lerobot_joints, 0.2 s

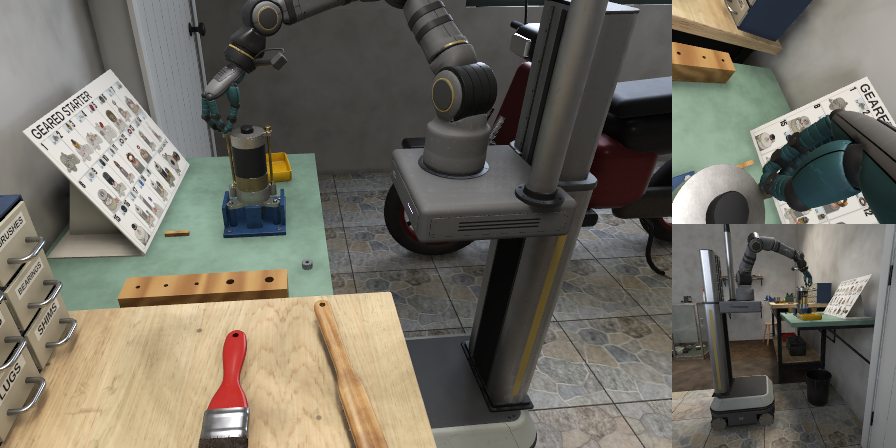R joints 68 43 81 101 -39 40 -8, 535 6 1046, -1 -2 -100, 87 49 -1, 0, tips 17 34 103, 20 44 105, 5 47 105. Torso joints 578. Base. Camera 406 919 1379, -8 -84 -53, -100 10 0
{"j1.pos": 67.7, "j2.pos": 42.7, "j3.pos": 81.0, "j4.pos": 101.2, "j5.pos": -39.3, "j6.pos": 39.8, "j7.pos": -8.4, "grip.pos": 0, "thumb_x.pos": 16.9, "thumb_y.pos": 34.4, "thumb_z.pos": 103.2, "index_x.pos": 19.7, "index_y.pos": 44.2, "index_z.pos": 105.1, "middle_x.pos": 5.3, "middle_y.pos": 47.4, "middle_z.pos": 104.6, "t1.pos": 578.2, "forward.pos": 0.0, "left.pos": 0.0, "turn_left.pos": 0.0}

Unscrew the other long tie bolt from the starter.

{"j1.pos": 61.2, "j2.pos": 63.6, "j3.pos": 87.8, "j4.pos": 83.5, "j5.pos": -36.9, "j6.pos": 63.9, "j7.pos": -48.1, "grip.pos": 0, "thumb_x.pos": 13.9, "thumb_y.pos": 39.7, "thumb_z.pos": 101.2, "index_x.pos": 18.8, "index_y.pos": 41.5, "index_z.pos": 104.1, "middle_x.pos": 4.8, "middle_y.pos": 44.3, "middle_z.pos": 103.7, "t1.pos": 578.3, "forward.pos": 0.0, "left.pos": -0.1, "turn_left.pos": 0.0}
